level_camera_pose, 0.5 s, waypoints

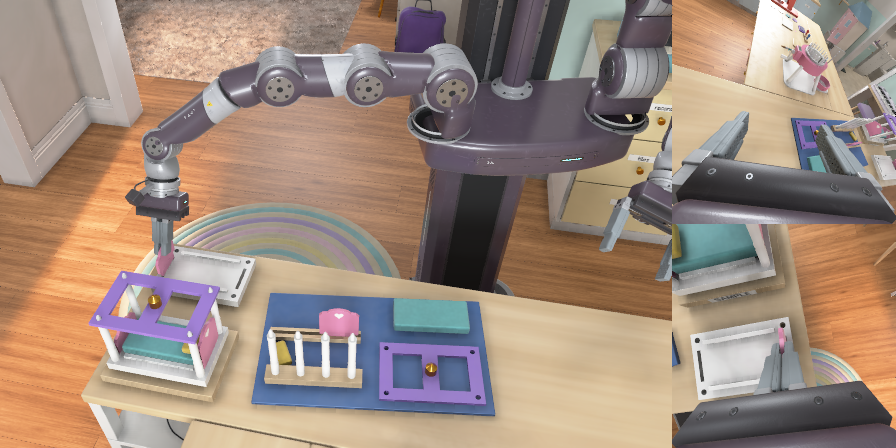R -364 922 898, -9 91 -42, -98 0 21, 5. L 496 739 695, -46 53 -71, -88 -32 33, 94. Base. Camera 1007, 0 69 73, 100 0 0
R409730475491591458402500521005 L624685424454553429412468533094 B500500500

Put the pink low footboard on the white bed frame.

R409731475491590458402500521000
